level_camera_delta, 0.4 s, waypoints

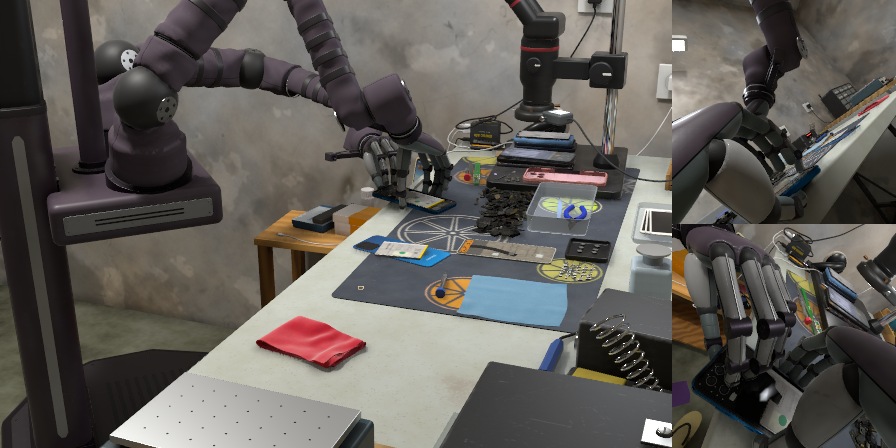R 143 550 1664, 0 100 0, 63 0 78, 72, tips 15 0 140, 21 87 141, 4 87 140, -13 86 136, -27 86 120. L 88 542 1708, 19 57 -80, -13 82 56, 31, tips 15 -19 139, 21 -65 141, 4 -65 141, -13 -65 136, -27 -68 121. Camera 564, -1 34 94, 100 3 0

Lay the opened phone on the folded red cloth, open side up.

R500501500500500500484t500518499i500489499m500493499r500497500l500498500 L494504507500500500498t499498501i500500500m500500500r500500500l500500500
